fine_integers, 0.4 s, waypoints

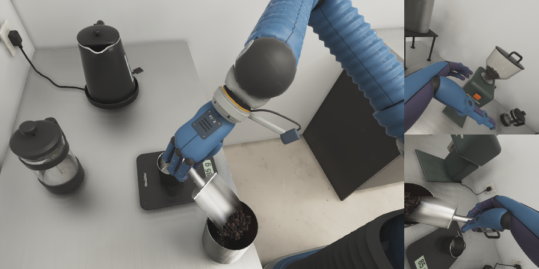R 668 -281 207, 9 -17 -98, 89 45 0, 4, tips 15 35 145, 22 59 143, 7 48 143, -11 50 138. L 639 87 412, 59 -75 -30, -75 -65 15, 116, tips 15 27 139, 23 -111 142, 6 -111 142, -11 -112 137. Camera 740 -33 641, -20 -58 -79, -97 22 8
66758,-28085,20697,15604,25250,-1511,394,1538,3472,14502,2188,5903,14254,662,4830,14258,-1074,4958,13775,63943,8746,41152,19954,-7813,13603,11620,1507,2678,13882,2306,-11089,14217,604,-11082,14210,-1055,-11152,13746

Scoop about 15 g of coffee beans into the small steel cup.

67816,-29093,20915,15207,25747,-350,49,1536,5332,14218,1982,4036,13490,595,4407,14074,-1043,4623,13644,63944,8681,41145,19946,-7811,13614,11620,1505,2676,13883,2307,-11089,14217,604,-11079,14211,-1056,-11149,13747
